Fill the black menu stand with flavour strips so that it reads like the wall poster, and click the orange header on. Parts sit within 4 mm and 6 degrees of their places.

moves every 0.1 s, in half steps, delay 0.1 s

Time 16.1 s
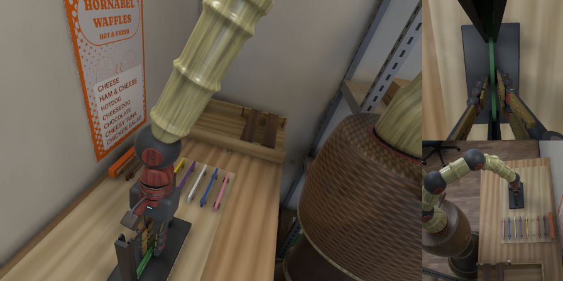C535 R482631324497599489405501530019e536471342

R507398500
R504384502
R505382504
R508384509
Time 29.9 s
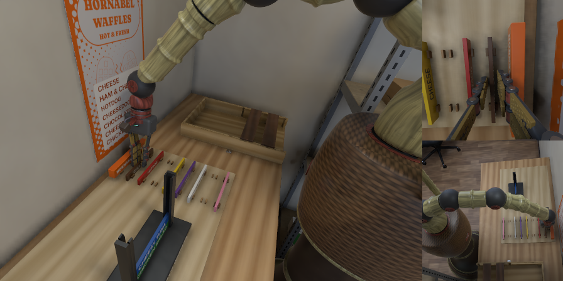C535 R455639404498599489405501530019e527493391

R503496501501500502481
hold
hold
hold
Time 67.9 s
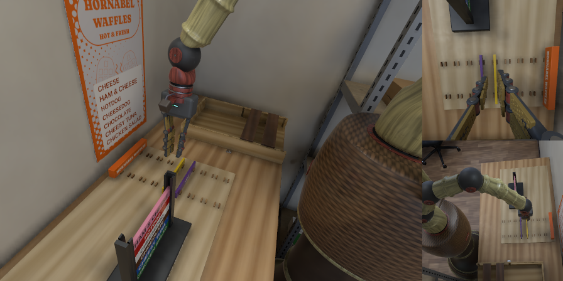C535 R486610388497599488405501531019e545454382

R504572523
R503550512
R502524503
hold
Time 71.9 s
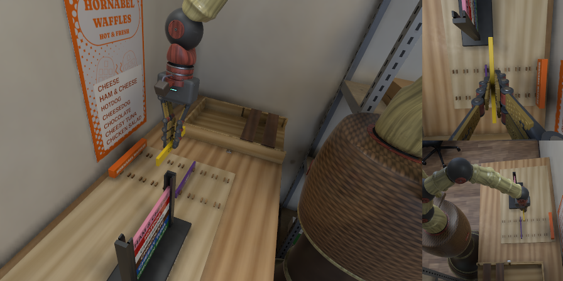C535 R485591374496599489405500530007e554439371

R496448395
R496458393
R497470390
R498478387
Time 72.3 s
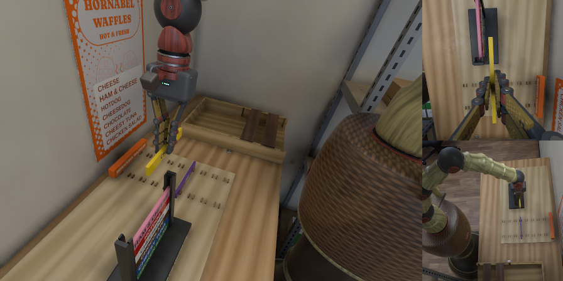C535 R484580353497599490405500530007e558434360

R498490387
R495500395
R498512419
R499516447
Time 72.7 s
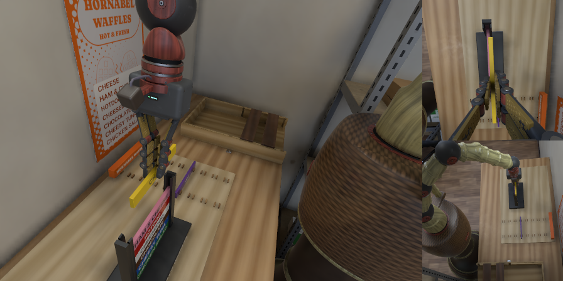C535 R483578331497599490405500530007e558434349

R503512477
hold
R504496502
hold
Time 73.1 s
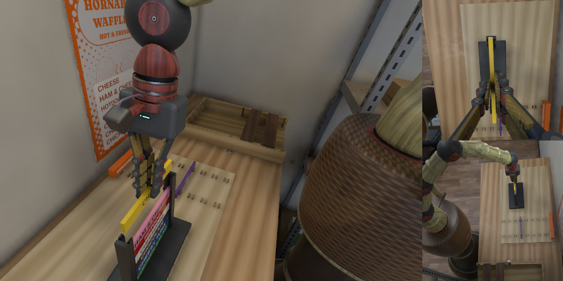C535 R482581324497599489405501530007e557436346

hold
hold
hold
R501496502
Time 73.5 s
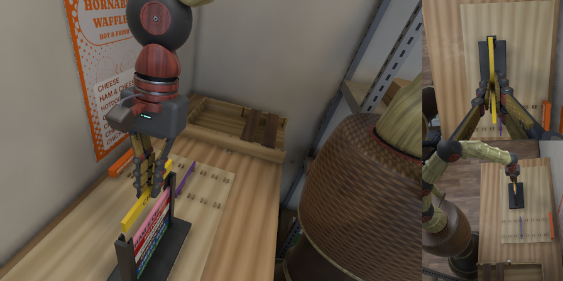C535 R482581324497599489405501530007e557436346

hold
R503496501
hold
hold
R503512501
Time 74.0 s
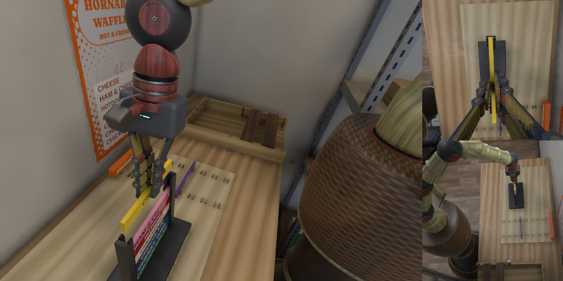C535 R482581324497599489405501530007e557436346

R503526501
R503534501
R501532502
R503534501
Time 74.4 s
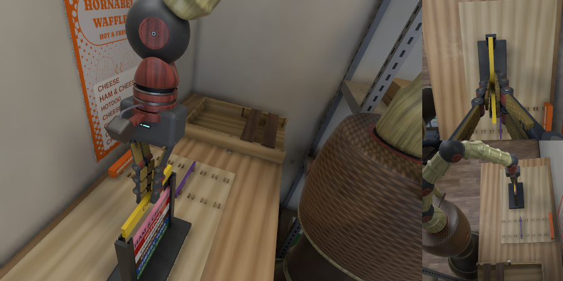C535 R482586324497599489405501530007e554439345

R505536501
R503534501
R503526501500500500512
R503514501
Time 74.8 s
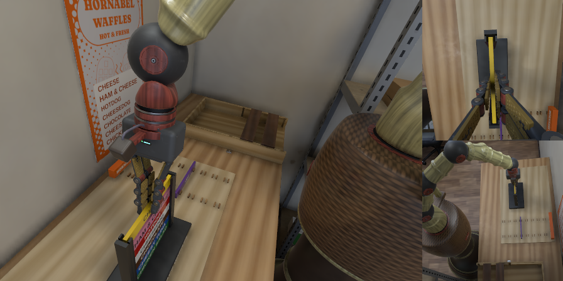C535 R482594324497599489405501530007e551443345

hold
hold
hold
hold
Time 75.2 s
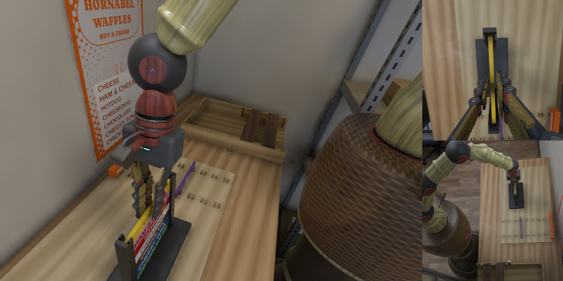C535 R482596324497599489405501530018e550445344

hold
hold
R503472501500500500514
R502446503
R493420520
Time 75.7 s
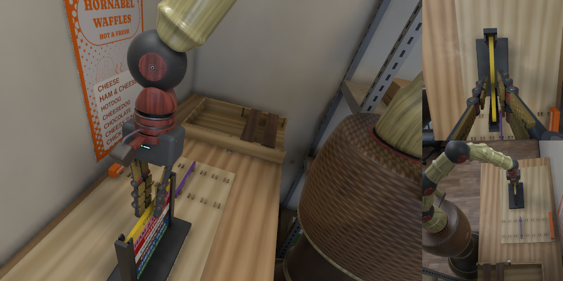C535 R482593324497599489405501530019e550444344

R488416542502500499500
R471438571
R461472594503500498500
R456506606505500497500
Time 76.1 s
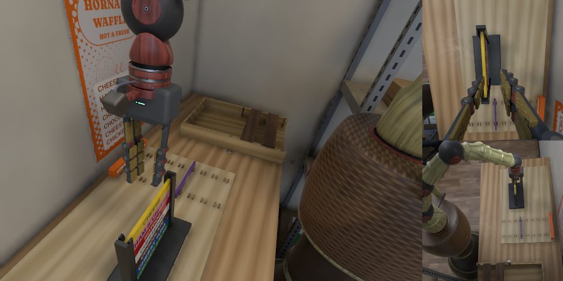C535 R478580334497599490405500530033e555437349

R453520605506500499500
R456530601
R459534599505500501500
R462540600
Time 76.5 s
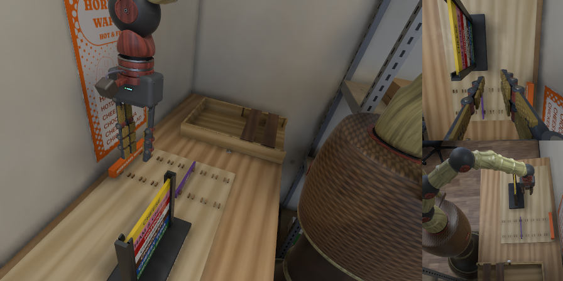C535 R468585354499600492405501530033e548443359

R461544598504500500500
R461550598504500500500
R459552595505500501500
R461554594505500501500
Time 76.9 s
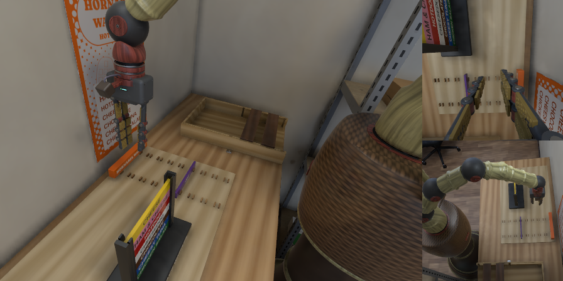C535 R459595374500600494405502530033e540453368

R462556593505500501500
R463560590
R465562589505500501500
R466564583
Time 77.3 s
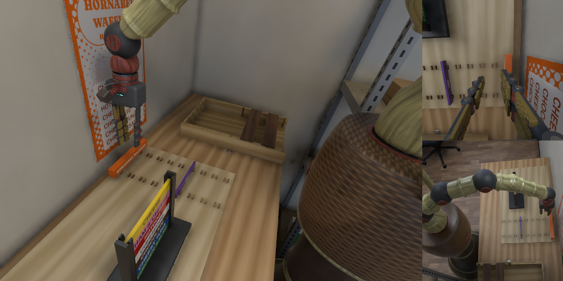C535 R451607393500600497405501530033e532468378

R470564574504500500500
R479556555
R487544533
R495524515502500503500
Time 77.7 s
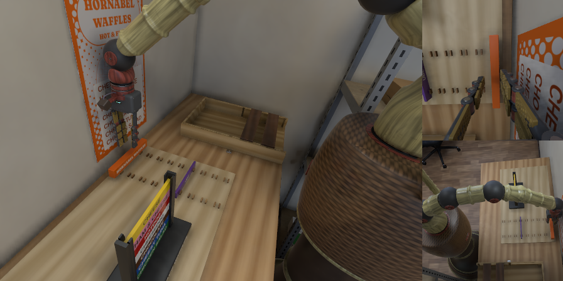C535 R445620406502600498405502530033e527484386

R500504504
hold
hold
hold
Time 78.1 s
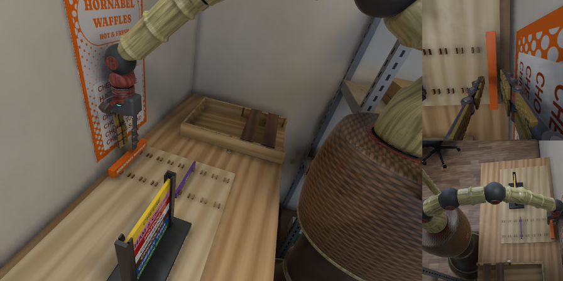C535 R445621407500600499405501530033e526487387

R503516501
R503534501
R504548500
R503544501
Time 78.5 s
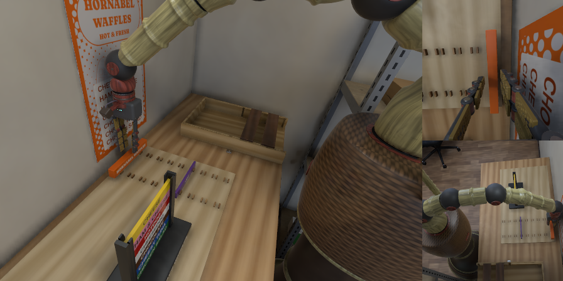C535 R445627407501600499405501530033e525490387

R503536501
R504526500
R503510501
hold
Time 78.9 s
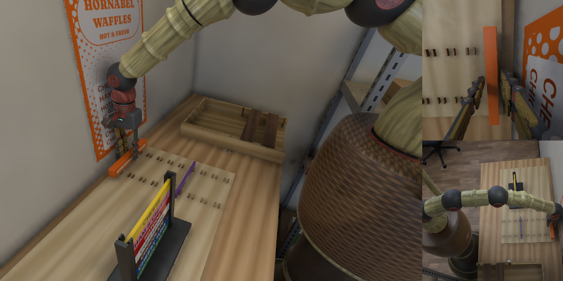C535 R444634407501600499405501530033e524497387

hold
R504496500500500500467
hold
hold
hold
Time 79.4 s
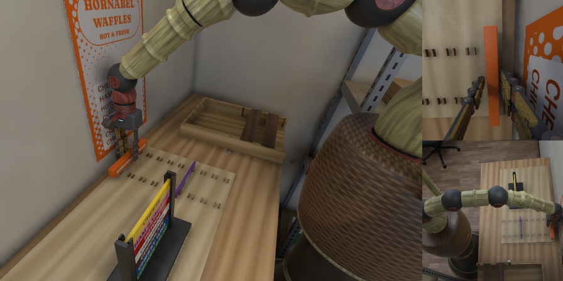C535 R445634407501600499405501530033e524497387

hold
hold
hold
hold
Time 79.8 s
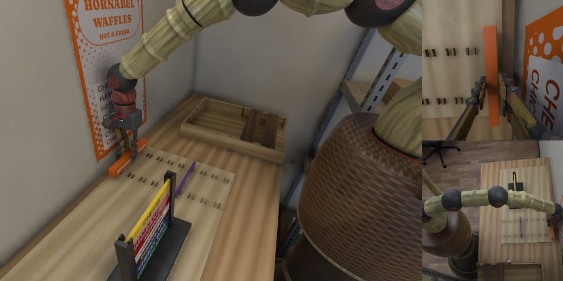C535 R445634407501600499405501530022e524497387

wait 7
R503494501
hold
hold
R503482501
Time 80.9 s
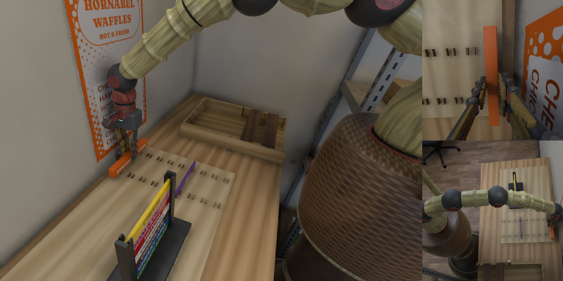C535 R445634407501600499405501530021e524497387

R503466498
R507450489
R515440475
R526432454
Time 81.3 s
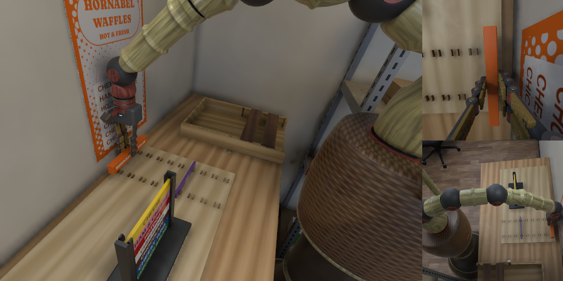C535 R445628406500600499405500530021e525493387

R533422438
R536420427
R537424422
R539428418
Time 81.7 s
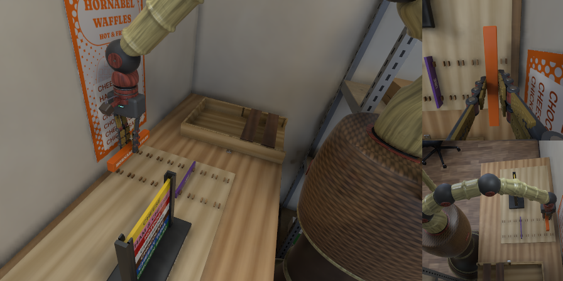C535 R451614394500600500405500530021e529476380

R539430418
R541430417
R540432415
R542434414
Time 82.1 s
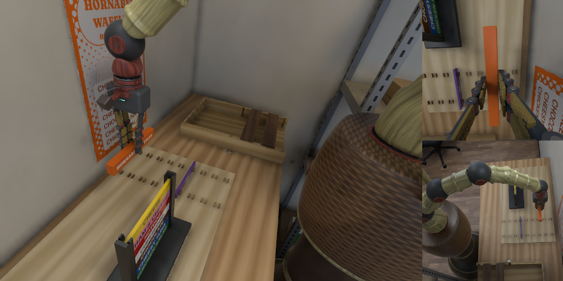C535 R458600377500600500405500530021e536461370

R542436411
R542438411
R542438411
R543440409
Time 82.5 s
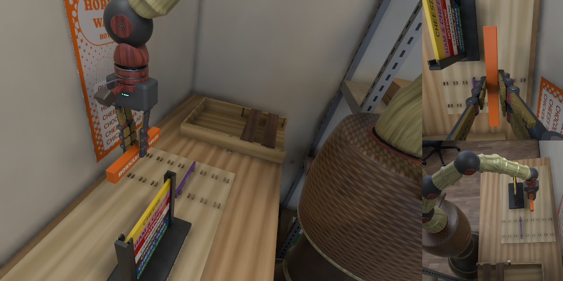C535 R466588359500600500405500530021e544448361

R543444409
R545448408
R545452408
R544462406
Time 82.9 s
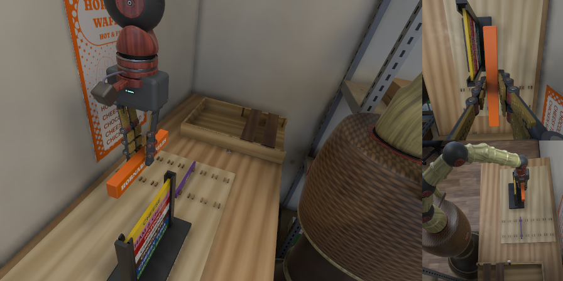C535 R475578341500600500405500530021e553439352

R543476411
R533500434
R520516460
R510518485
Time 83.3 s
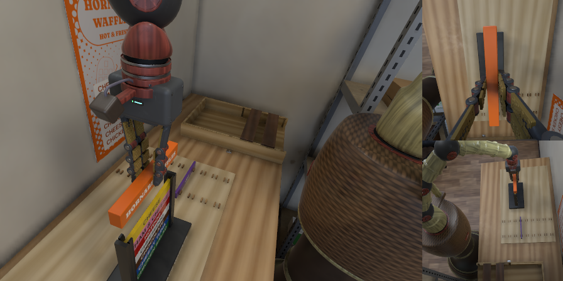C535 R482575325500600500405500530021e559435344

R504504495
R503494501
hold
hold
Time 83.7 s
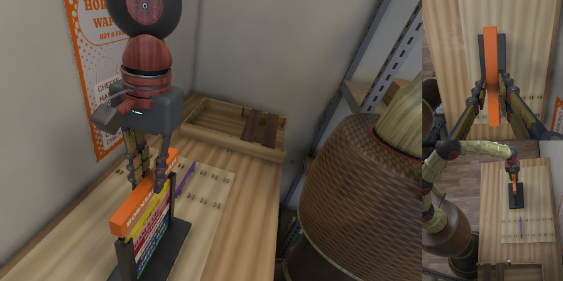C535 R482577324501600500405501530021e558436343

hold
R502512499
R503526501
R504534502
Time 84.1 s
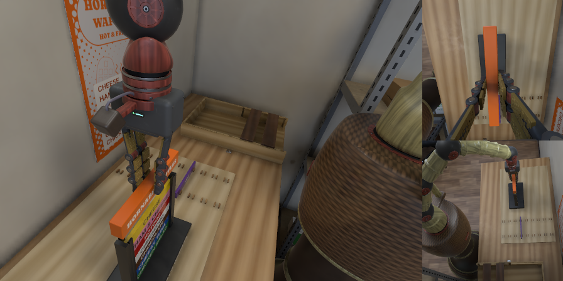C535 R482579324501600500405501530021e557436342

R501528502
R503524501
R504520500
R505520501
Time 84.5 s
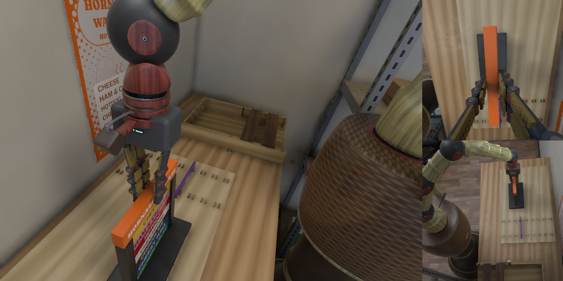C535 R482585324501600500405501530021e554440342

R505528501
R505528501
hold
hold
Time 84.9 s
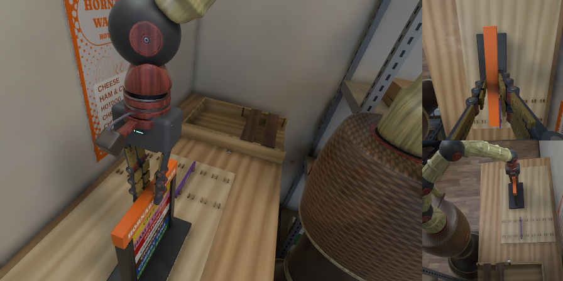C535 R482585324500600500405501530021e553441341

R505516501
R505504501
R505498501
R505492501
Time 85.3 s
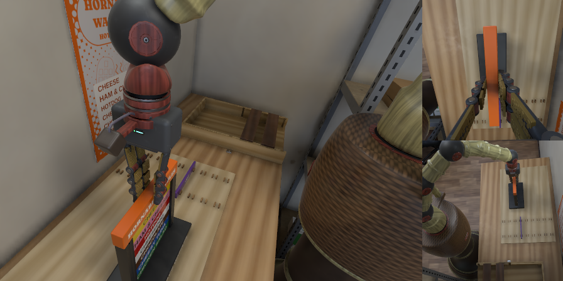C535 R482585324501600500405501530021e553441342

hold
hold
R505494501
R505496501500500500523
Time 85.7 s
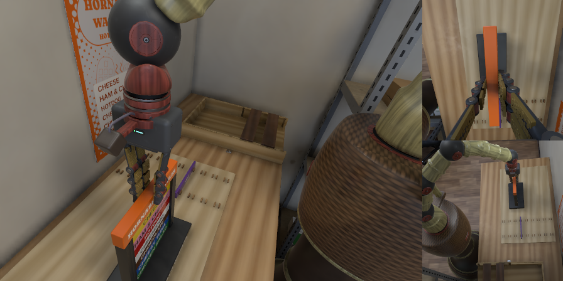C535 R482585324501600500405501530021e554440342

hold
hold
hold
hold
hold
